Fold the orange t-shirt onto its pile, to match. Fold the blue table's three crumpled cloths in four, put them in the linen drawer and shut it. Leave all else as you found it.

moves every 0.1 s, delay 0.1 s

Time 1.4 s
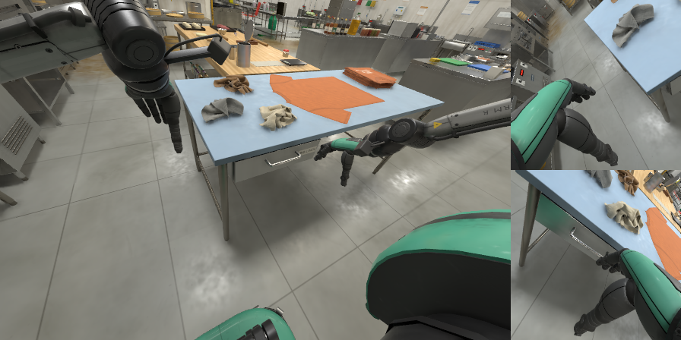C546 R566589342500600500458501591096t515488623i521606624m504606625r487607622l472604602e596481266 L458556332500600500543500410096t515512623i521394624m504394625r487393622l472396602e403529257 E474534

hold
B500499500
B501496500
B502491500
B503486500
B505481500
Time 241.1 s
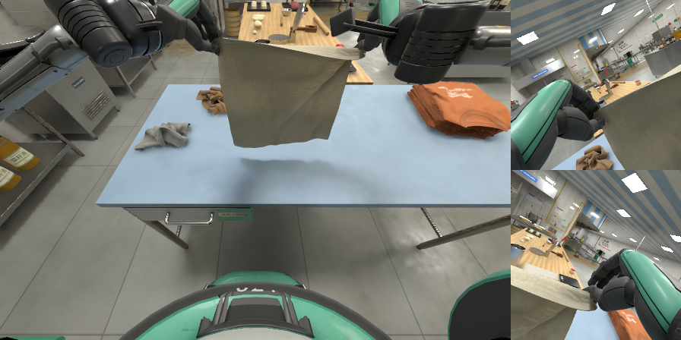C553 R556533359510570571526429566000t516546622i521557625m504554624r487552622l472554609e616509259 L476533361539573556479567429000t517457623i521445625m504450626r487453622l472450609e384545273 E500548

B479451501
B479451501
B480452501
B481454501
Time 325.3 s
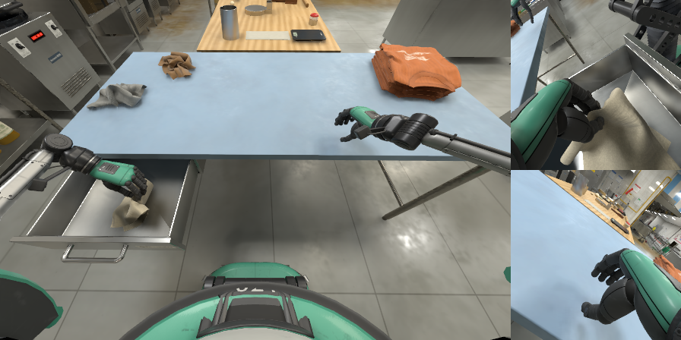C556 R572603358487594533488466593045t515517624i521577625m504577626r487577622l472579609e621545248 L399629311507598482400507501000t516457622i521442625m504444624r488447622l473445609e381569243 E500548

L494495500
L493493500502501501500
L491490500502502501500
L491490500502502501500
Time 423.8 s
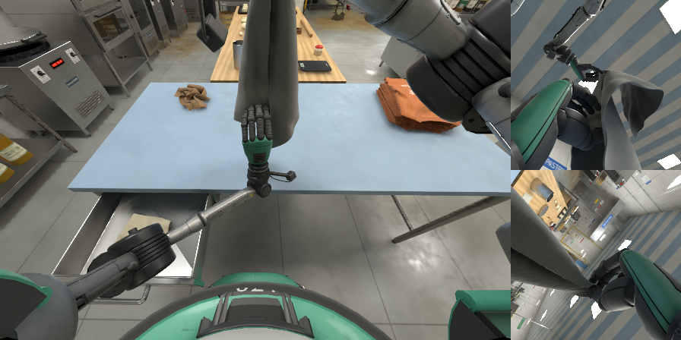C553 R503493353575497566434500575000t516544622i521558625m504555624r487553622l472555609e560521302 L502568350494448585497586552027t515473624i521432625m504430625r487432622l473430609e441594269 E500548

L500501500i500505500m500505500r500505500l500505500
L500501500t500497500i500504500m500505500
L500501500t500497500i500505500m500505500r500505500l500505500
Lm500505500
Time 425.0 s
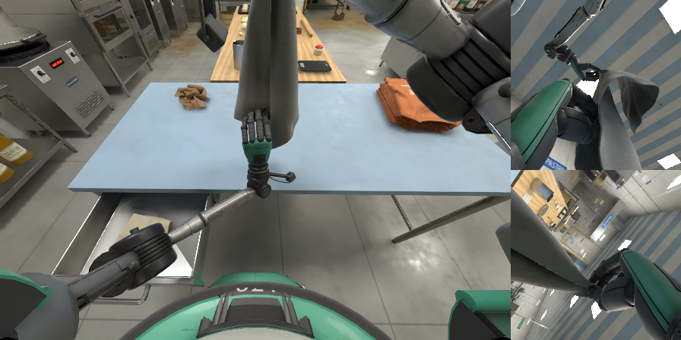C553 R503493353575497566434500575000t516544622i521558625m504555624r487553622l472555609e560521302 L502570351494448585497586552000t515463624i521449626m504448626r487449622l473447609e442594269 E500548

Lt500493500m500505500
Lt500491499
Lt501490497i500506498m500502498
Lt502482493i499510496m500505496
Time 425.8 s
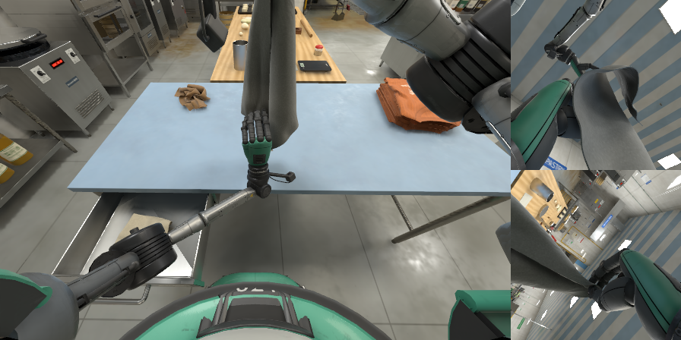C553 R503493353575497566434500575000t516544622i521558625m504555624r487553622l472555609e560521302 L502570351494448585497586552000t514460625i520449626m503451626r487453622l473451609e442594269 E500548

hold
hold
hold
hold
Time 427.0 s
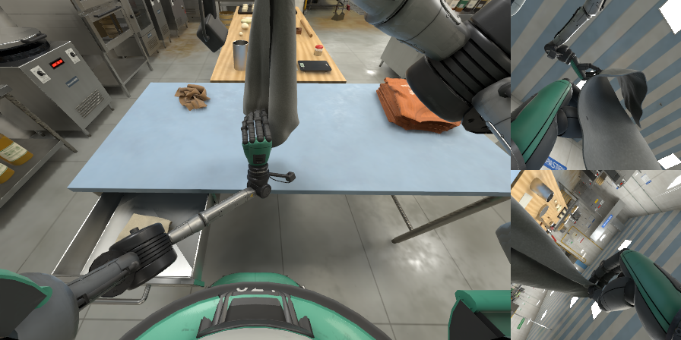C553 R503493353575497566434500575000t516544622i521558625m504555624r487553622l472555609e560521302 L502570351494448585497586552000t515460625i520448626m503451626r487453622l473451609e442594269 E500548

hold
hold
hold
hold
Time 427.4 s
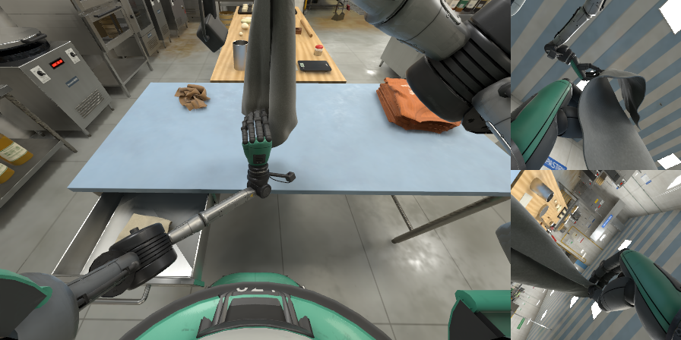C553 R503493353575497566434500575000t516544622i521558625m504555624r487553622l472555609e560521302 L502570351494448585497586552000t515460625i520448626m503451626r487453622l473451609e442594269 E500548

hold
hold
hold
hold
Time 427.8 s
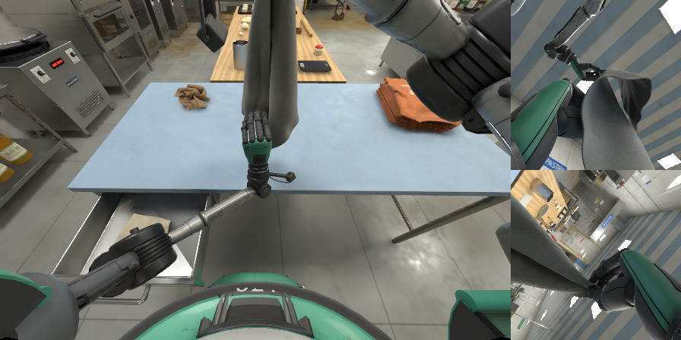C553 R503493353575497566434500575000t516544622i521558625m504555624r487553622l472555609e560521302 L502570351494448585497586552000t515460625i520448626m503451626r487453622l473451609e442594269 E500548

hold
hold
hold
hold
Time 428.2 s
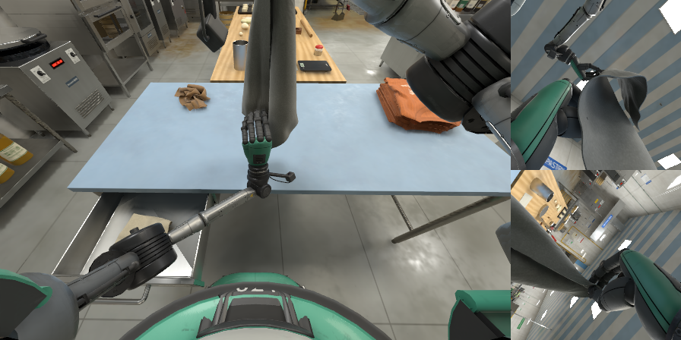C553 R503493353575497566434500575000t516544622i521558625m504555624r487553622l472555609e560521302 L502570351494448585497586552000t515460625i520448626m503451626r487453622l473451609e442594269 E500548

hold
hold
hold
hold
hold
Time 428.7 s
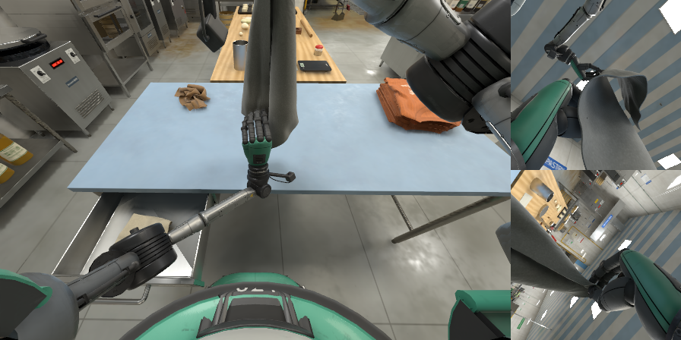C553 R503493353575497566434500575000t516544622i521558625m504555624r487553622l472555609e560521302 L502570351494448585497586552000t515460625i520448626m503451626r487453622l473451609e442594269 E500548

hold
hold
hold
hold
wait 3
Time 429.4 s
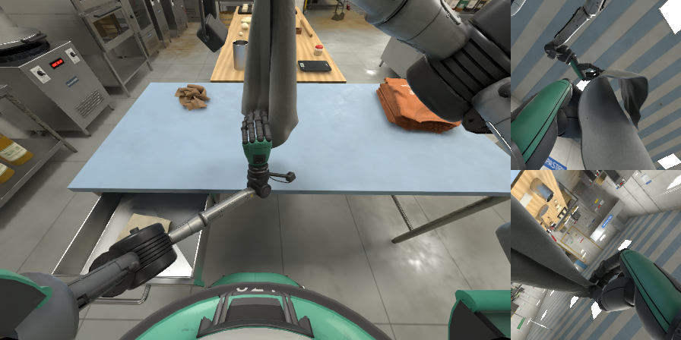C553 R503493353575497566434500575000t516544622i521558625m504555624r487553622l472555609e560521302 L502570351494448585497586552000t515460625i520448626m503451626r487453622l473451609e442594269 E500548

hold
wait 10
R501499500500500501500 L499499499499500500500
R501499500500500502500 L498499499497500500500
R502500500500500503500 L497499500496500500500
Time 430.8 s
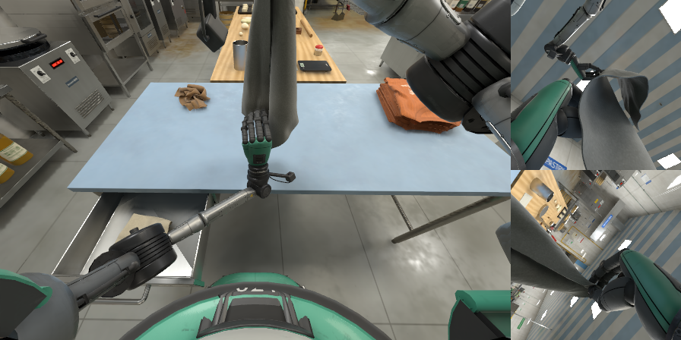C553 R503493353575497566434500575000t516544622i521558625m504555624r487553622l472555609e560521302 L502570351494449586497586551000t515460625i520448626m503451626r487453622l473451609e441595268 E500548

R502500500500499504500 L496499500496500500500
R503500500500499504500 L495498499496500500500
R504500500499499504500 L495498499495499499500
R504499500499499504500 L495498499494499499500
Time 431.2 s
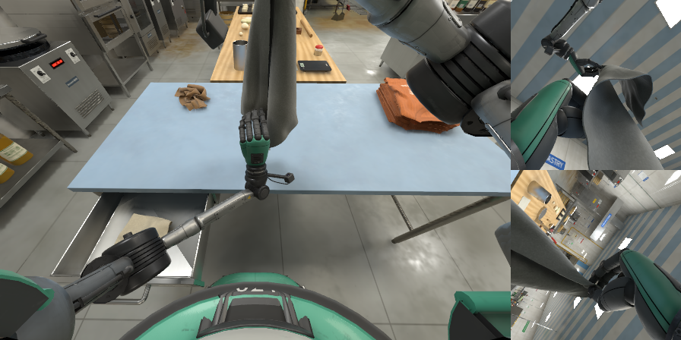C553 R504493353574501567433497574000t516544622i521558625m504555624r487553622l472555609e561522302 L500570351494454589497589546000t515460625i520448626m503451626r487453622l473451609e438596267 E500548

R504499500499499505500 L494498500494499499500
R504500500500500506500 L494497500494500499500e493504489
R504500500500500506500 L493497500493499499500
R505500500499499506500 L493496500493499500500
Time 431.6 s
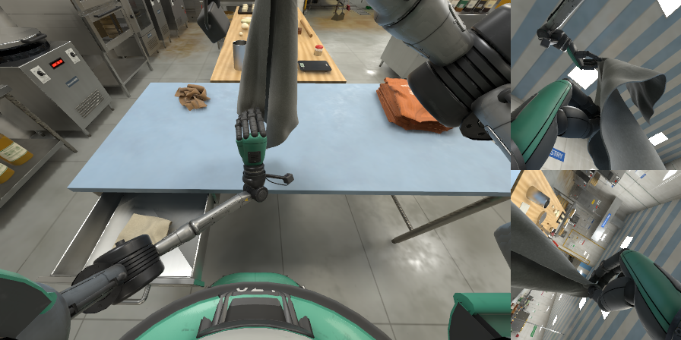C553 R506493353573508568433492574000t516544622i521558625m504555624r487553622l472555609e562523302 L498569351493464593498593536000t515460625i520448626m503451626r487453622l473451609e435598262 E500548

R505501500499499506500 L493496500493499500500
R505501500499499506500 L493496499492499499500
R506500500499499507500 L492496499492499499500
R506501500499499507500 L492495500492500499500
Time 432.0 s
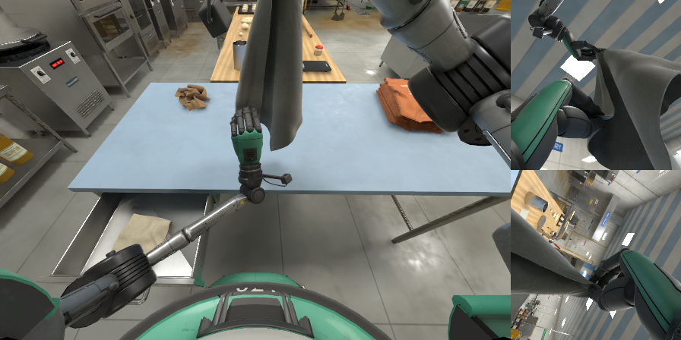C553 R508494353571516569433487573000t516544622i521558625m504555624r487553622l472555609e564526302 L494568351491475596499597525000t515460625i520448626m503451626r487453622l473451609e431599257 E500548

R506501500500499507500 L493495500491500499500
R506501500499498508500 L492495500491499499500
R507501500499498508500 L492494500491499499500
R507502500499499508500 L492494500491499499500
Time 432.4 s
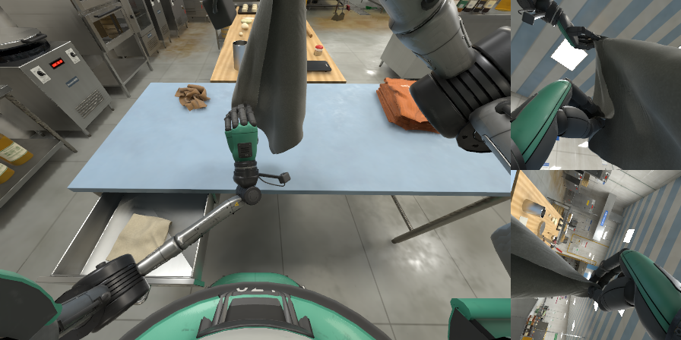C553 R510495354567524570433480571000t516544622i521558625m504555624r487553622l472555609e567528301 L491567352490488599500599512000t515460625i520448626m503451626r487453622l473451609e429600253 E500548

R508502500499499508500 L492494500490499499500
R507502501499499508500 L491494500490499499500
R507502500499499509500 L492493501490499499500
R508503500499498509500 L492493501490499499500
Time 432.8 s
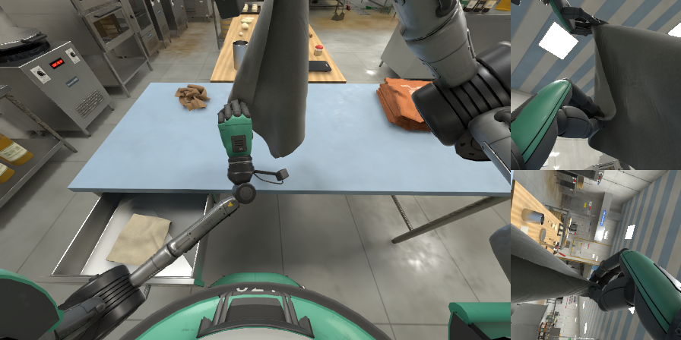C553 R513496354562533571434473570000t516544622i521558625m504555624r487553622l472555609e569532301 L487565352488502599501600498000t515459625i520448626m503451626r487453622l473451609e428602248 E500548

R509502501499498509500 L492493501490499499500
R509502501499499509500 L491492501490501499500
R508503500499499509500 L491492501490503499500e503503488
L494495500494503500500e502502491
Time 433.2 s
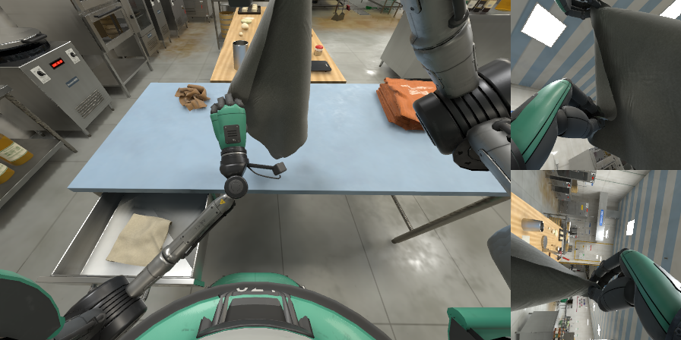C553 R516498354556541572437466569000t516544622i521558625m504555624r487553622l472555609e571535300 L484563353488516598502599484000t515459625i520448626m503451626r487453622l473451609e430603245 E500548

R501500500500500502500 Le501501497
hold
hold
hold
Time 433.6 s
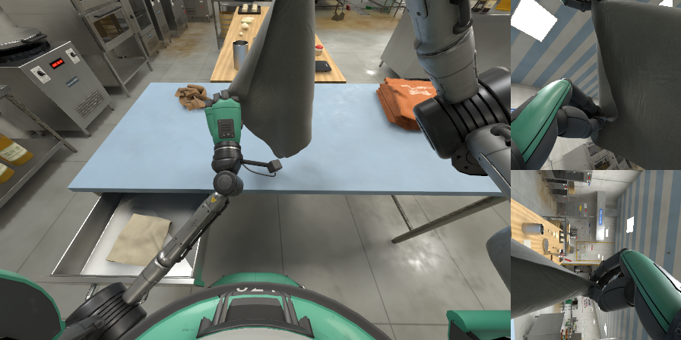C553 R517498354554544572438463569000t516544622i521558625m504555624r487553622l472555609e572536300 L483562353491521597502598479000t515459625i520448626m503451626r487453622l473451609e430603242 E500548

hold
hold
hold
hold
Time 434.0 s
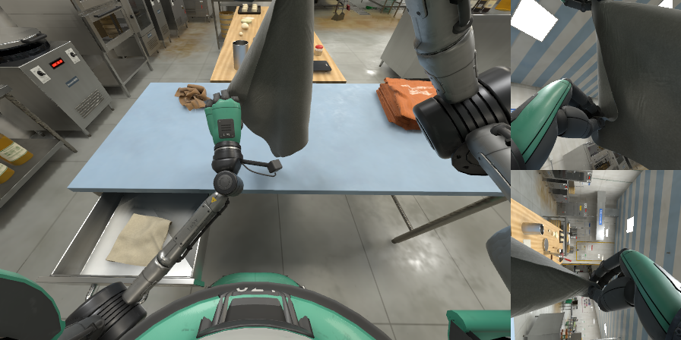C553 R517498354554544572438463569000t516544622i521558625m504555624r487553622l472555609e572536300 L483562353491521597502598479000t515459625i520448626m503451626r487453622l473451609e430603243 E500548

hold
hold
hold
hold
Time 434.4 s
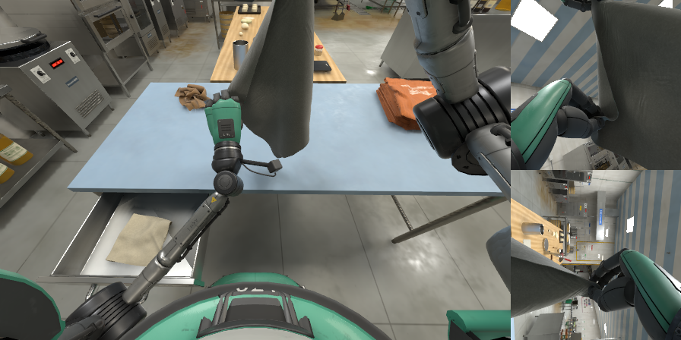C553 R517498354554544572438463569000t516544622i521558625m504555624r487553622l472555609e572536300 L483562353491521597502598479000t514459625i520448626m503451626r487453622l473451609e430603242 E500548

hold
hold
hold
hold
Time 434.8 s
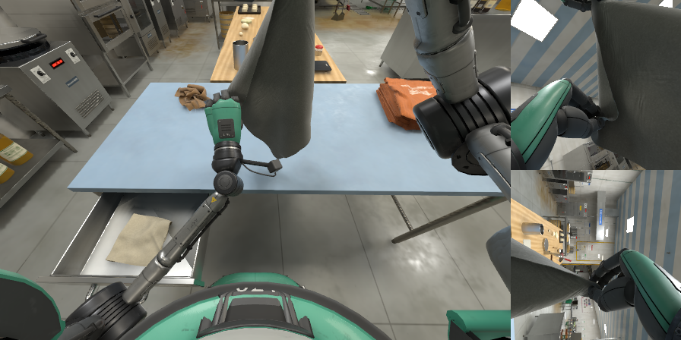C553 R517498354554544572438463569000t516544622i521558625m504555624r487553622l472555609e572536300 L483562353491521597502598479000t514459625i520448626m503451626r487453622l473451609e430603242 E500548

hold
hold
hold
hold
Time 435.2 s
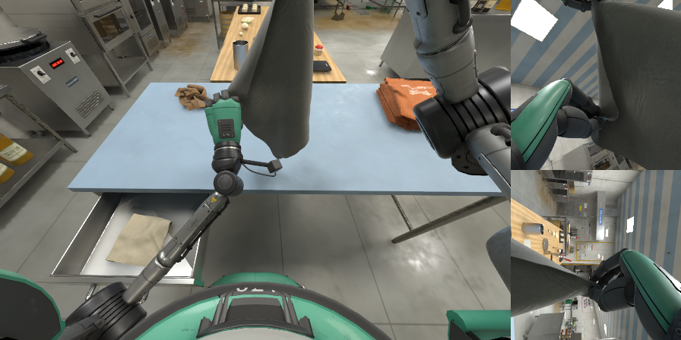C553 R517498354554544572438463569000t516544622i521558625m504555624r487553622l472555609e572536300 L483562353491521597502598479000t514459625i520448626m503451626r487453622l473451609e430603243 E500548

hold
hold
hold
hold
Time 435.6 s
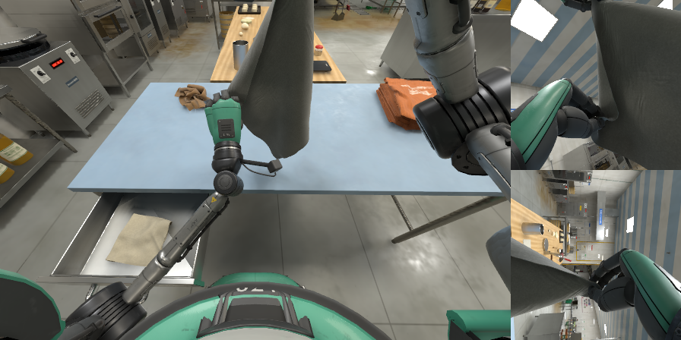C553 R517498354554544572438463569000t516544622i521558625m504555624r487553622l472555609e572536300 L483562353491521597502598479000t514459625i520448626m503451626r487453622l473451609e430603243 E500548

hold
hold
hold
hold
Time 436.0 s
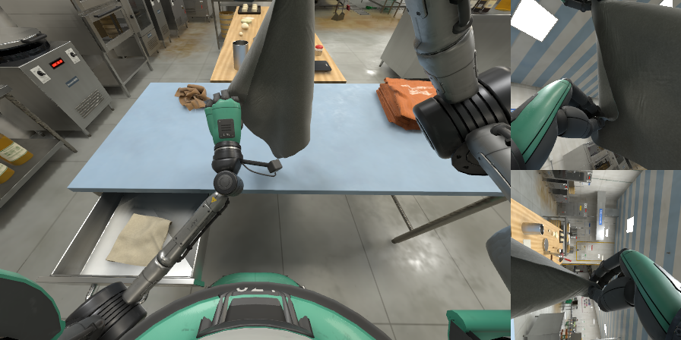C553 R517498354554544572438463569000t516544622i521558625m504555624r487553622l472555609e572536300 L483562353491521597502598479000t514459625i520448626m503451626r487453622l473451609e430603243 E500548

hold
hold
hold
R504501500499499504500 L496496501495502499500
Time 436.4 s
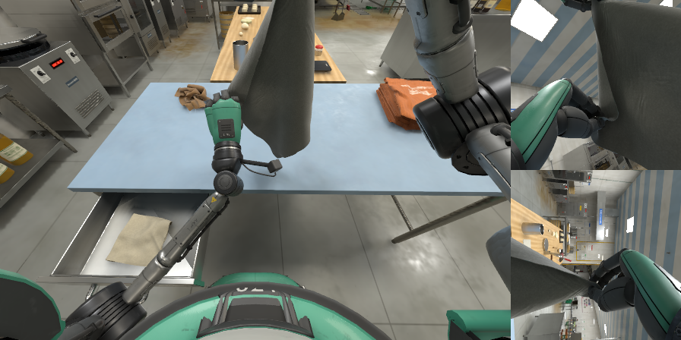C553 R517498354554544572438463569000t516544622i521558625m504555624r487553622l472555609e572536300 L483562353491521597502598479000t514459625i520448626m503451626r487453622l473451609e430603243 E500548

R508503500499498508500 L491492501491504499500
R510504500499498510500 L490490501490505500500
R510505500499498510500 L491490501490505500500
R510506501499498510500 L490489502489505499500
